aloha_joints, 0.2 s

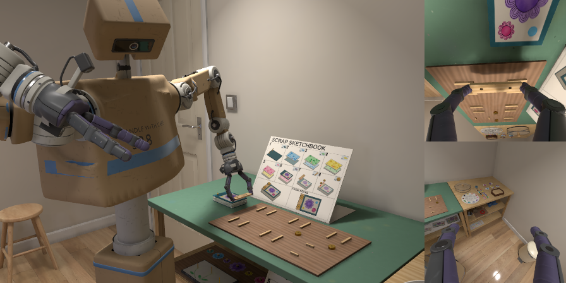R joints 74 124 -39 139 -44 22 -162, 318 -412 481, 80 28 -53, 40 -91 13, 126, tips 0 -74 146, 0 74 147. L joints 9 106 -85 115 9 3 -27, 176 507 76, 37 -20 -91, 48 88 0, 85, tips 0 52 146, 0 -49 147. Torso joints 583. Base. Camera 639 -857 597, -39 90 -20, 92 39 -3
[0.163, 1.848, -1.490, 2.004, 0.156, 0.046, -0.464, 0.67, 0.000, 0.052, 0.146, 0.000, -0.049, 0.147, 1.295, 2.172, -0.674, 2.429, -0.770, 0.383, -2.819, 1.00, 0.000, -0.074, 0.146, 0.000, 0.074, 0.147, 0.583, 0.000, 0.000, 0.000]

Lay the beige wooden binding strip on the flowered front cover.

[0.124, 1.866, -1.654, 1.879, 0.345, 0.199, -0.489, 0.55, 0.000, 0.042, 0.146, 0.000, -0.036, 0.146, 1.295, 2.172, -0.673, 2.429, -0.771, 0.383, -2.819, 1.00, 0.000, -0.074, 0.146, 0.000, 0.074, 0.147, 0.583, 0.000, 0.000, 0.000]
